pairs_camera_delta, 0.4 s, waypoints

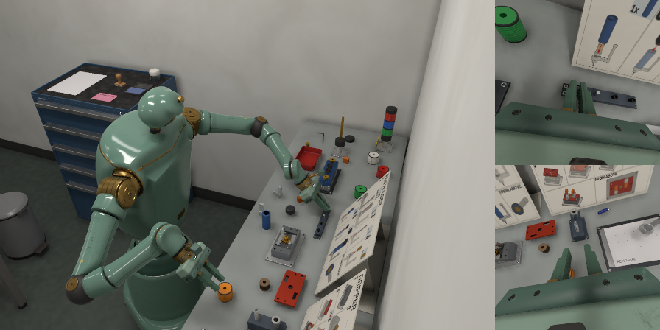R -89 351 1220, 71 68 16, -37 56 -74, 26. L 317 170 1648, 67 73 16, -40 53 -75, 6. Base. Camera 1157, -4 -81 -59

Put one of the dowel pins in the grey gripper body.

R: position x=+0 y=+0 z=+0 | L: position x=-9 y=-41 z=-36 rotation rx=+0.0 ry=+0.0 rz=-0.1 grip=-6 | base forward=+0 left=+0 turn_left=+0.0
